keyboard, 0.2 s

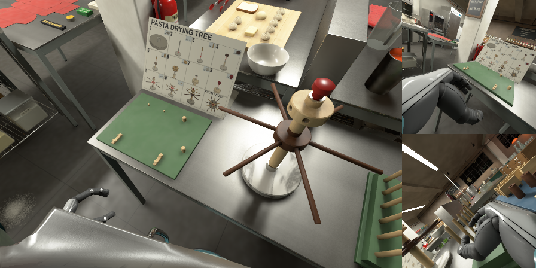R 483 515 8, -60 -2 80, 80 -7 59, 14, tips 18 27 107, 17 67 108, 7 44 74. L -270 573 168, 76 50 42, 49 -1 -87, 54, tips 15 -12 124, 21 -81 125, 4 -81 125. Base. Camera 635, 0 81 59, 100 0 0

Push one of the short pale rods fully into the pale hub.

R> a12 f10 w15 k2 e2 j2
